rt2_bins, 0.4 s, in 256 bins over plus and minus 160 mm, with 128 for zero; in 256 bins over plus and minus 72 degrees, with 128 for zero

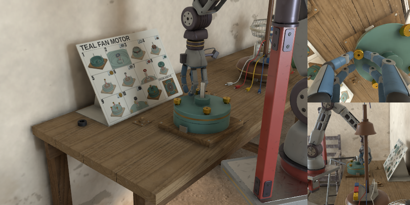R 734 181 108, 1 0 -100, -99 -12 -1, 21, tips 18 -18 147, 18 19 147, -18 17 147, -18 -16 147. Base. Camera -348 608 530, 90 -23 -38, -26 -97 0

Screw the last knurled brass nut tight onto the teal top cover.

0 138 125 128 128 128 50 250 128 144 120 128 106 115 128 106 116 128 150 116 128 128 128
